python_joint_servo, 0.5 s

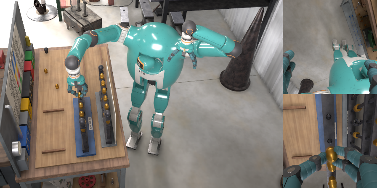R joints 121 47 -102 35 -58 104 75, 594 -281 1168, -5 4 -100, -45 89 6, 8, tips 0 -12 144, 12 15 146, -12 11 145. L joints 131 80 -65 112 -42 113 -15, 276 207 1276, 0 0 -100, 0 -100 0, 126, tips 0 75 145, 12 -74 147, -12 -74 147. Torso joints 474. Base. Camera 1637 293 2446, -66 -15 -73, -28 96 6
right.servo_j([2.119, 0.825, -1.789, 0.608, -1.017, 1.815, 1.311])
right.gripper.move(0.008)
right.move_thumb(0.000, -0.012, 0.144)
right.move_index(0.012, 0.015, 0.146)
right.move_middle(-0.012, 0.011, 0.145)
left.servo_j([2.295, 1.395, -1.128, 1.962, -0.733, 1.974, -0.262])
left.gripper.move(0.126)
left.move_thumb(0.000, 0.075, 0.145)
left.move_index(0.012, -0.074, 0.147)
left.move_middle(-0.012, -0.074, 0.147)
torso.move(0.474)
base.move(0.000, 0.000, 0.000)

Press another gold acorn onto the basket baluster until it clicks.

right.servo_j([2.123, 0.897, -1.786, 0.747, -1.015, 1.766, 1.365])
right.gripper.move(0.000)
right.move_thumb(0.000, 0.021, 0.122)
right.move_index(0.012, -0.017, 0.128)
right.move_middle(-0.012, -0.013, 0.133)
